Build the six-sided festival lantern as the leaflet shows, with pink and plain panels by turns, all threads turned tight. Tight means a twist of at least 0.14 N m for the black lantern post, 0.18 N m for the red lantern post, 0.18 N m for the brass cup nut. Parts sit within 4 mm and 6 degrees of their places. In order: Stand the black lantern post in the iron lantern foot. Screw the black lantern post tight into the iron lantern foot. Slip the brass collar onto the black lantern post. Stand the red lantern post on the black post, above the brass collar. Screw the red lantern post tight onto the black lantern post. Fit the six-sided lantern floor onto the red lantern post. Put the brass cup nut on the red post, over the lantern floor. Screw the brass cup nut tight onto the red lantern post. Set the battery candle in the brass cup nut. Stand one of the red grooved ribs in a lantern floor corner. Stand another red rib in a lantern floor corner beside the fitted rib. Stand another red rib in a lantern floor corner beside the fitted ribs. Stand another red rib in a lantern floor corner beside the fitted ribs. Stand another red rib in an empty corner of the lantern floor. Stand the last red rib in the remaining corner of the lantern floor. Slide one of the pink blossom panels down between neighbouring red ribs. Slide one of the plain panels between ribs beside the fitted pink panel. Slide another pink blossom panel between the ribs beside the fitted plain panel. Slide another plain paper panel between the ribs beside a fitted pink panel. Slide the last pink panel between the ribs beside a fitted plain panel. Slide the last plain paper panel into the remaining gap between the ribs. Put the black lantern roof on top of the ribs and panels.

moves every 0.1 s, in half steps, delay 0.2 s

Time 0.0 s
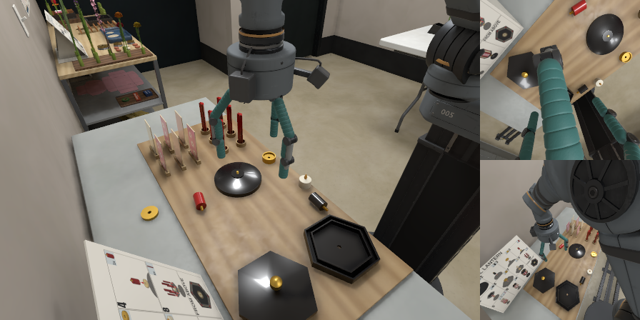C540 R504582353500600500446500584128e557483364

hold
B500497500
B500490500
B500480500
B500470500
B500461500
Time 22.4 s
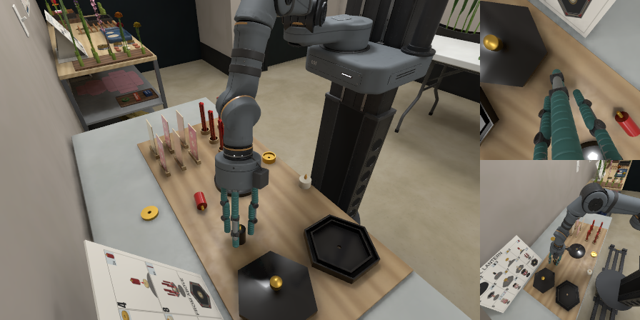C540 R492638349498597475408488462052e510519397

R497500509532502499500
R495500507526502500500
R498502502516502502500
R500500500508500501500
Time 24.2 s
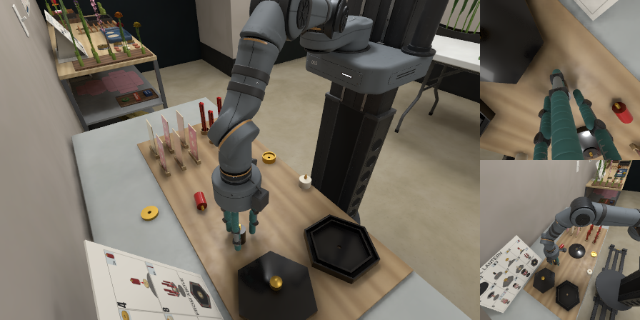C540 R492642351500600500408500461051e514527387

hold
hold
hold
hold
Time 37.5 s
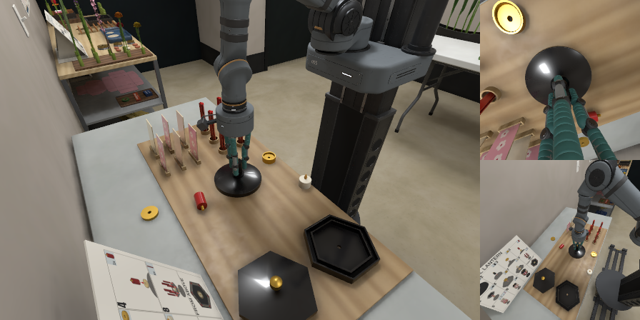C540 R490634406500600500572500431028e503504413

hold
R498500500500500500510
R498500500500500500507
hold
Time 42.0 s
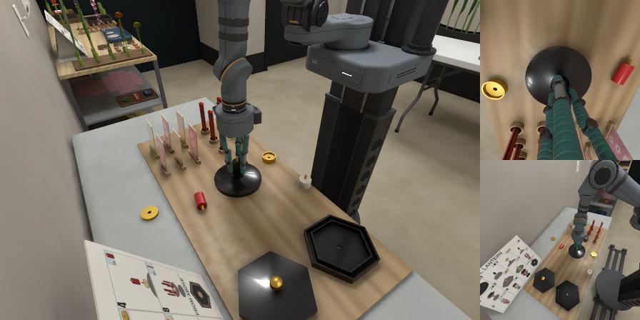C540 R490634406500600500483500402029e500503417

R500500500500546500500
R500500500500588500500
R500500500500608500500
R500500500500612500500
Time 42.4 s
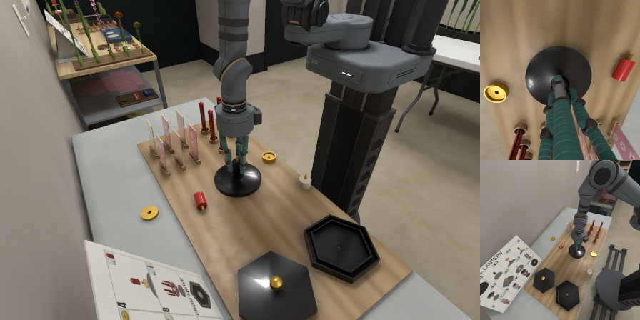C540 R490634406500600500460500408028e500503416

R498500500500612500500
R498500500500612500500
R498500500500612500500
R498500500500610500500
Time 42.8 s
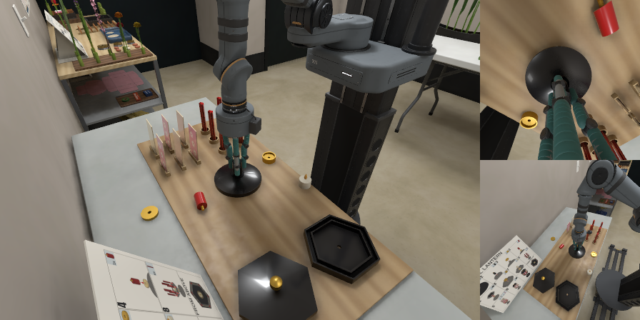C540 R490634406500600500406500467028e499503414

R498500500500610500500
R498500500500612500500
R498500500500612500500
R498500500500612500500
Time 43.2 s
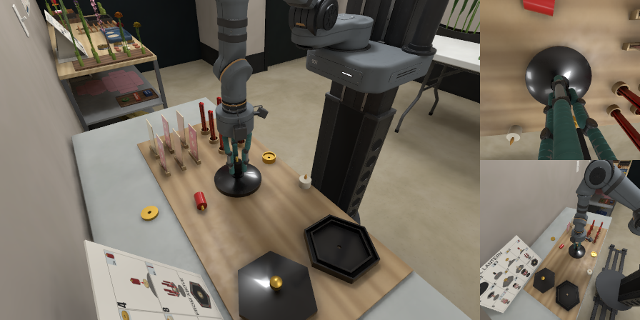C540 R490635406500600500412500547028e499503413

R498500500500612500500
R498500500500612500500
R498500500500612500500
R498500500500612500500
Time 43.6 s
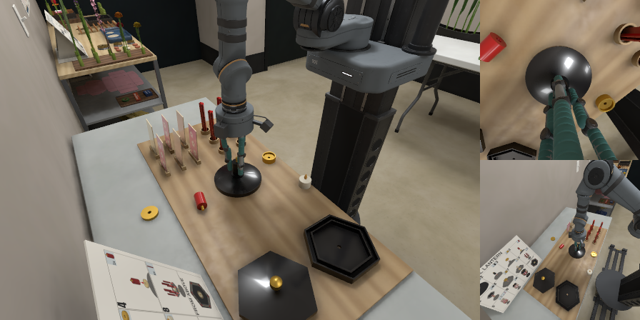C540 R490635406500600500475500597028e500503413

R498500500502612500500
R498500500502612500500
R498500500502612500500e506500499
R498500500502612498500
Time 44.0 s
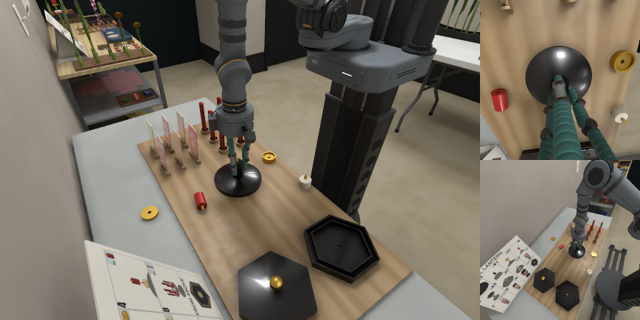C540 R490635406500600499554501584028e500503413

R498500500502618500500
R498500500500616500500
R498500500500612500500
R498500500500612500500e510502501
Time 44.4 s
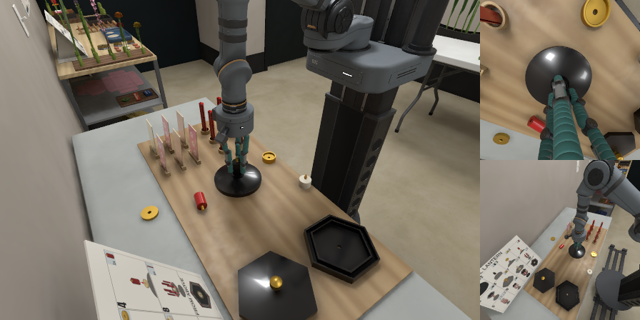C540 R490635406500600500599500516028e501503412

R498500500500612500500
R498500500500604500500
R498500500500564500500
R498500500500524500500
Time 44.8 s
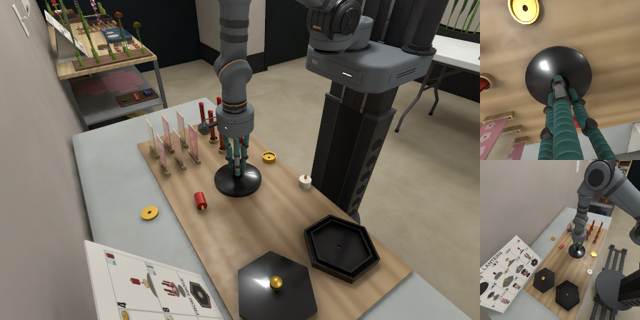C540 R490635406500600500579500438028e503504412

hold
hold
R498500500500500500510
R498500500500500500508
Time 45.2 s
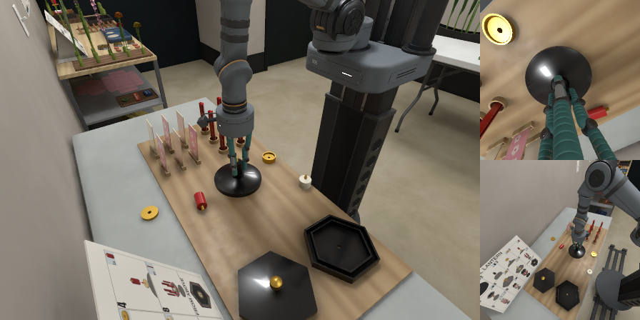C540 R490635406500600500565500424028e503504412

hold
hold
R502500500500492500500
R500500500500456500500
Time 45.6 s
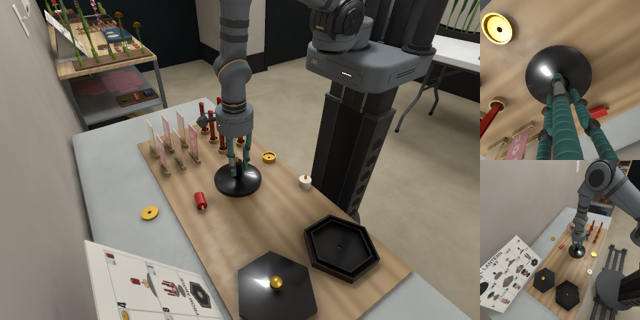C540 R490635406500600500565500424036e503504413

R500500500500418500500
R500500500500398500500
R500500502500396500500
R500500500500396500500
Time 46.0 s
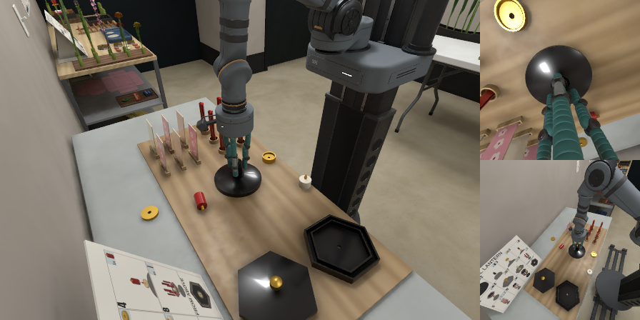C540 R490635406499600500585500448036e502503412

R500500500500396500500
R502500500500396498500
R502500500500396498500
R500500500500396500500
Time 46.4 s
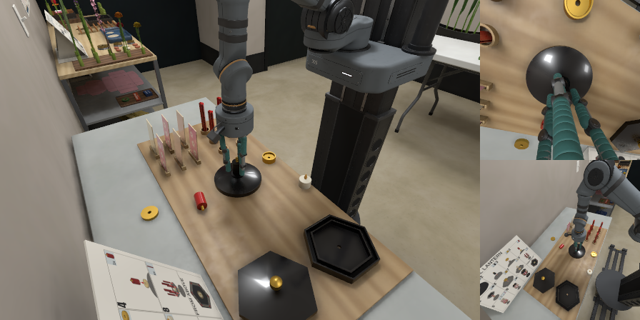C540 R490635406499600500595501532036e500503412

R500500500500396500500
R500500500500396500500
R500502500500396498500
R500502502500396498500
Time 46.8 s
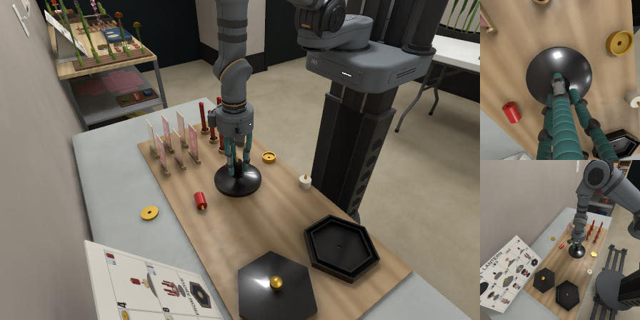C540 R490635406499600500545500589036e500503412

R500500502500396498500
R502500500500396498500
R502500500500396498500
R500500500498396498500
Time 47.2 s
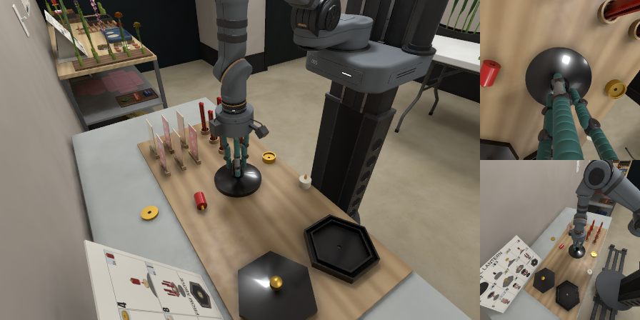C540 R490635406499600501479499598036e499503413

R500500500498396498500
R500500500500396498500
R500500500500396498500e498504510
R500502500500394500500
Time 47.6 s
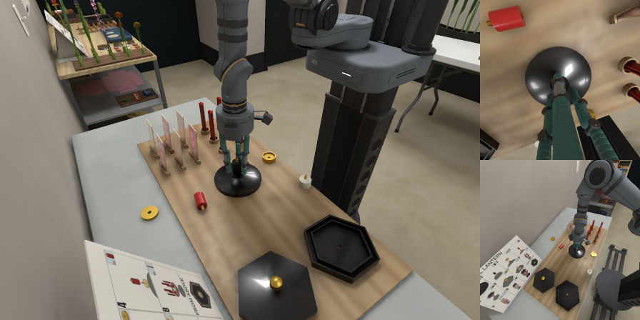C540 R490635406499600500411499547036e499503413

R500500502500394500500
R502500500500396500500
R502500498500396500500e504502514
R500500500500396500500
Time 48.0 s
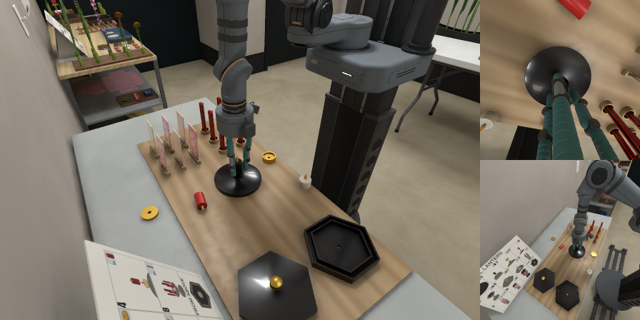C540 R490635406500600500404500471036e500503415

R498500502500396500500
R500500500500396500500
R502500498500402500500
R500500500500438500500
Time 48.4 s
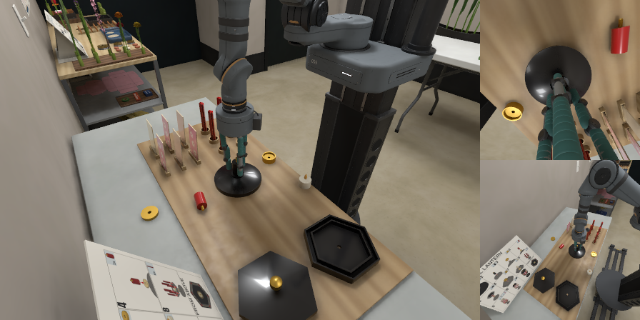C540 R490635406500600500452500412036e500504417

hold
hold
hold
R500500500500500500486
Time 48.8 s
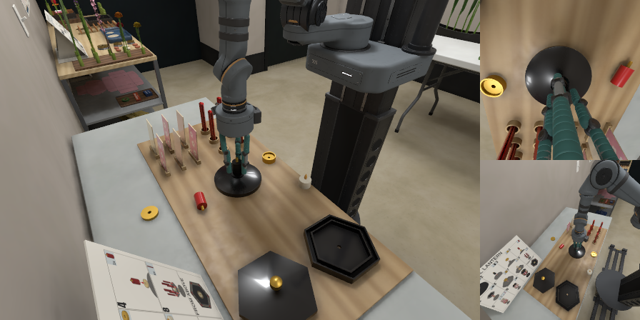C540 R490635406500600500488500401036e500504418

hold
hold
hold
hold
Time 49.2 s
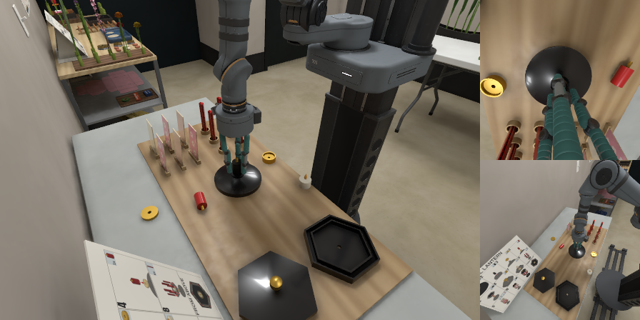C540 R490635406500600500488499401030e500504418

hold
hold
R500500500500500500490
R500500500500508500500
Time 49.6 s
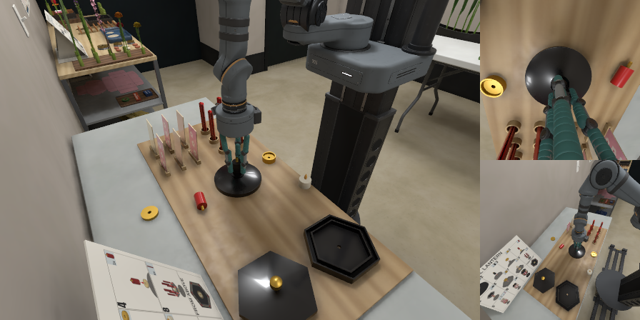C540 R490635406500600500488500401028e500504418

R500500500500546500500
R500500500500588500500
R500500500500608498500
R500500500500610498500
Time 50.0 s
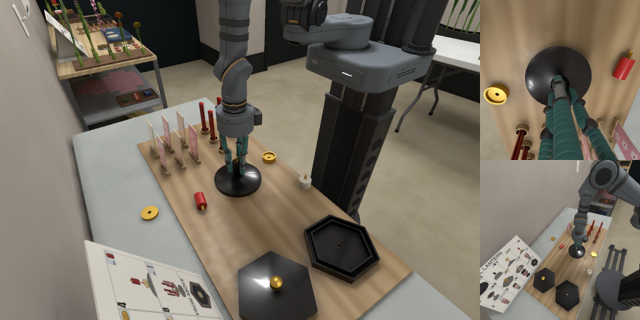C540 R490635406500600500456500410028e500504417

R500500500500610500500
R500500500500612500500
R498500500500612498500
R498500500500612500500
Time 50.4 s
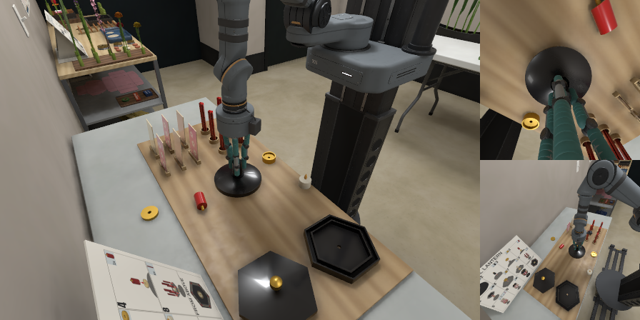C540 R490635406500600500408500461028e500503415

R498500500500612500500
R498500500500612500500
R498500500500610500500
R498500500500610500500
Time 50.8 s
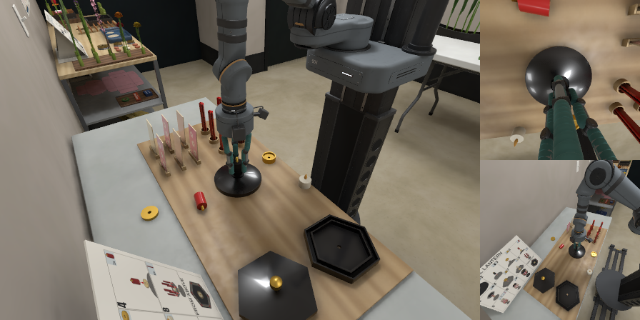C540 R490635406500600500414500551028e499503413

R498500500500612500500
R498500500500612500500
R498500500500612500500
R498500500500610500500
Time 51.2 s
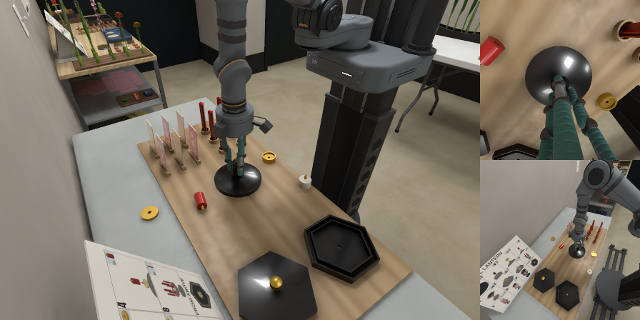C540 R490635406500600499480501598028e499503413

R498500500502610500500
R498500500502612500500
R498500500502612498500e506500499
R498500500502612498500
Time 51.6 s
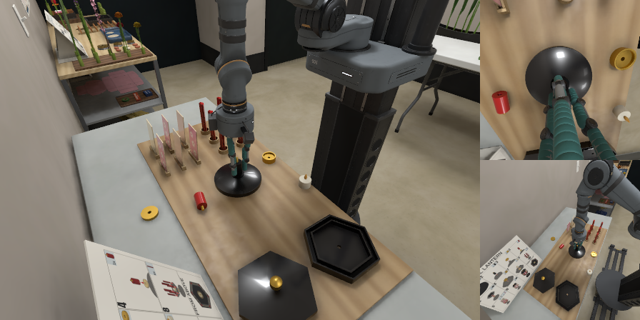C540 R490635406499600499558501581028e499503413

R498500500502616500500
R498500500500614500500
R498500500500612500500e510502499
R498500500502612500500
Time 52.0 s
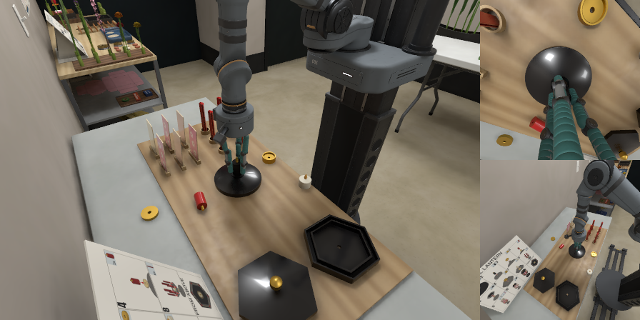C540 R491635406500600499599500512028e500503413

R498500500500612500500
R498500500500602500500
R498500500500564500500
R498500500500524500500
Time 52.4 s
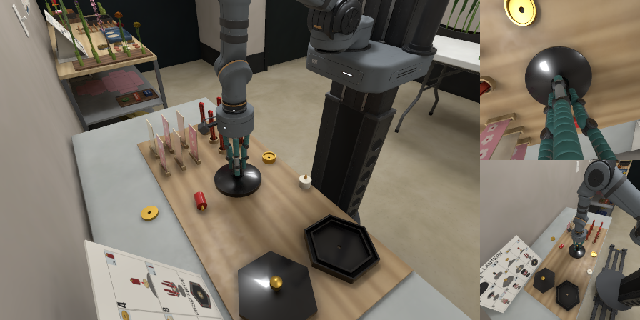C540 R491635406500600500577500437028e503504412

hold
hold
R498500500500498500510
R498500500500498500508
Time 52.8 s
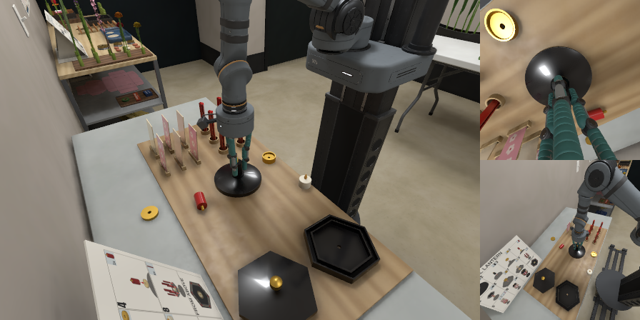C540 R491635406500600500570500428028e503504412

hold
hold
R502500500500490500500
R502500500500452500500
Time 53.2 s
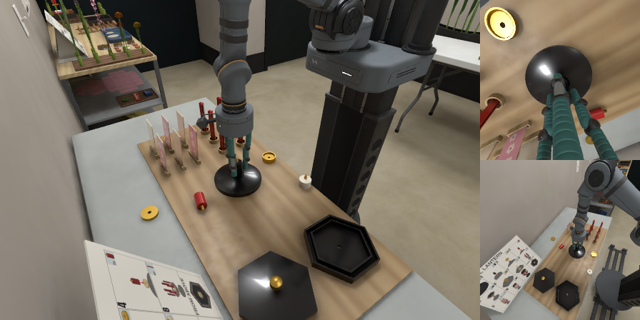C540 R490635406500600500570500428036e503504413

R500500500500412500500
R500500500500394500500
R500500500500390500500
R500500500500388500500
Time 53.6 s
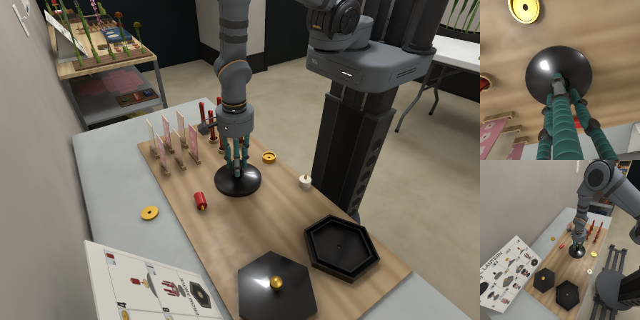C540 R490635406500600500597500474036e502503412

R500500500500390500500
R500500500500390500500
R500500500500390500500
R502502502500390498500
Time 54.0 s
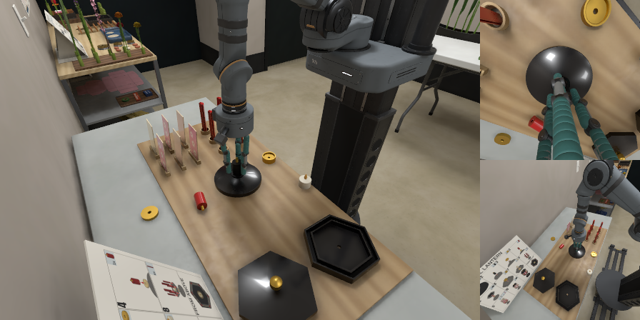C540 R490635406499600500589501545036e500503412

R502502502500390498500
R500502502500390498500
R500500500500390498500
R502500500500390498500
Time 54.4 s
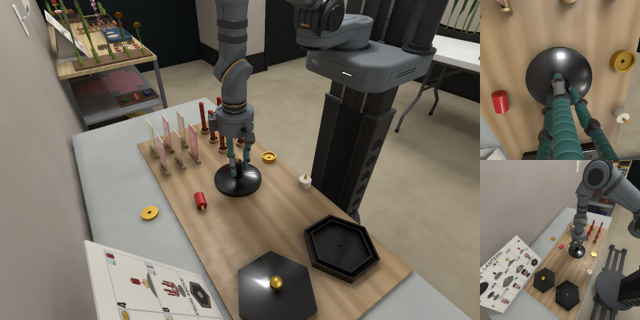C540 R490635406499600500528500596036e500503412

R502500500500390498500
R500502500500390498500
R500502500500390498500e499502506
R500500500500390498500
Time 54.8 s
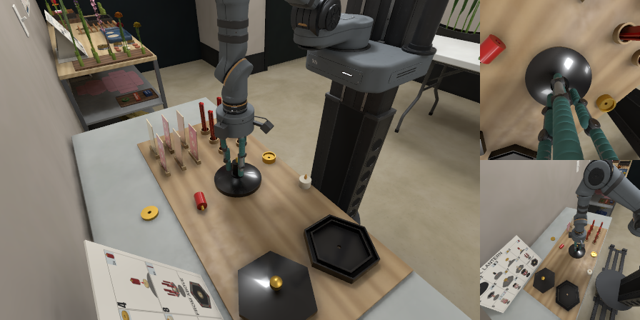C540 R490635406499600500440499580036e499503412

R500500502500382498500e500500512
R502500502500384498500
R502500502500388500500
R500500498500388500500
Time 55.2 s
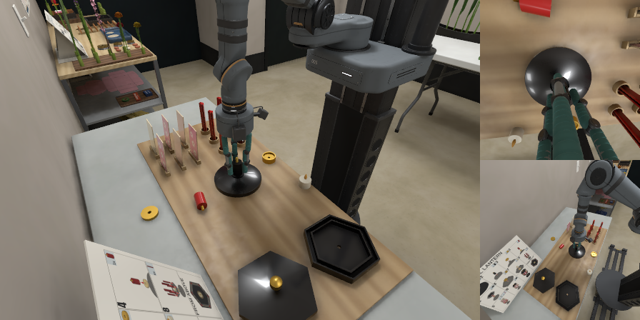C540 R490635406500600500401500510036e499504414

R500500500500390500500e501502510
R500500500500390498500
R500500502500388500500
R500500500500388500500
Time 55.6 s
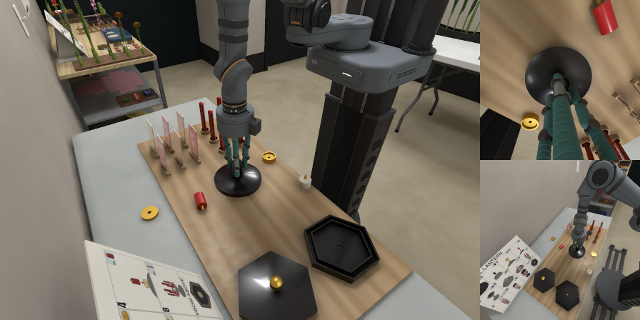C540 R490635406500600500425500434036e500504416

R500500498500396500500
R500500498500436500500
R500500502500476500500
hold
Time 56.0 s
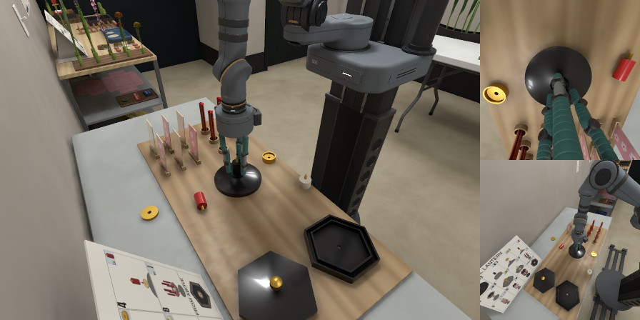C540 R490635406500600500484500401036e500504417

hold
R500500500500502500486
hold
hold
hold
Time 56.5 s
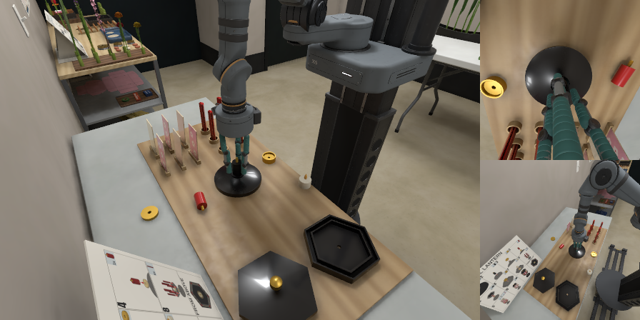C540 R490635406500600500486500401035e500504418

hold
hold
hold
R500500500500500500490
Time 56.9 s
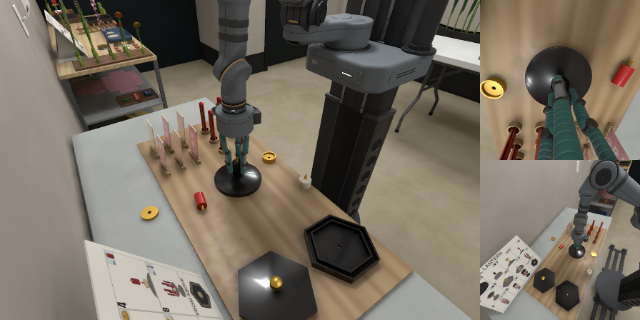C540 R490635406500600500486500401029e500504418

R500500500500508500500
R500500500500546500500
R500500500500586500500
R500500500500606500500
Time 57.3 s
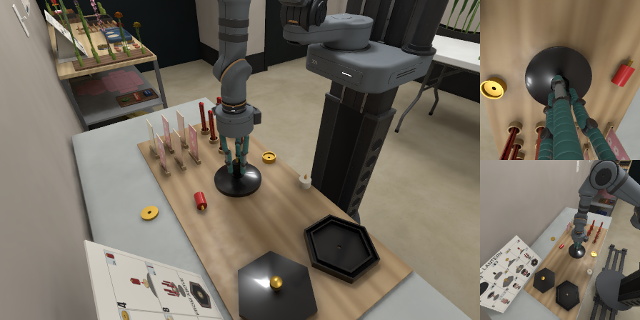C540 R490635406500600500479500402028e500504417

R500500500500610500500
R500500500500612500500
R500500500500612500500
R500500500500612498500
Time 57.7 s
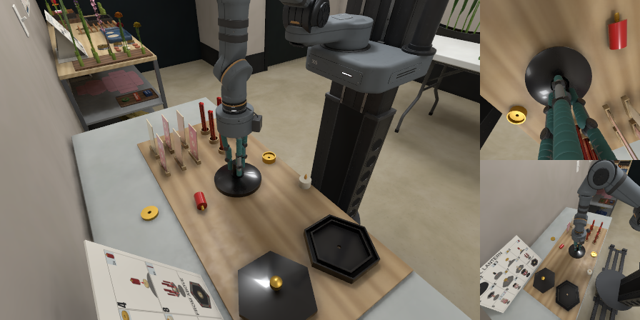C540 R490635406500600500417500445028e500504415

R498500500500612498500
R498500500500612500500
R498500500500612500500
R498500500500610500500
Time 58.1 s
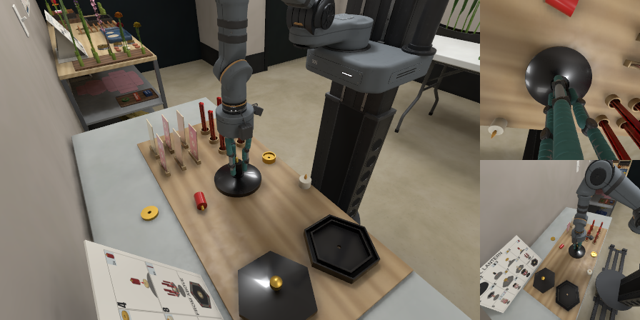C540 R490635406500600500403500524028e499503413

R498500500500612500500
R498500500500612498500
R498500500502612498500
R498500500502612498500
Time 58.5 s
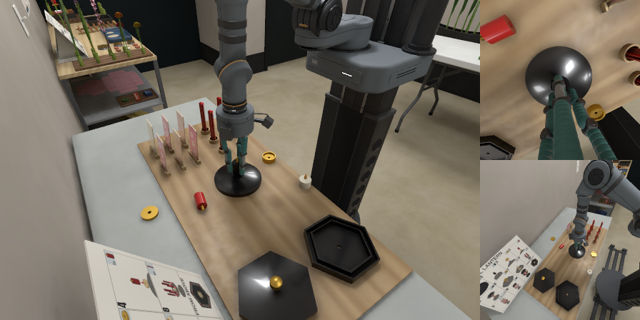C540 R490635406500600499452501588028e499503413

R498500500502612498500
R498500500502612498500
R498500500502612498500
R498500500502612498500e502502500
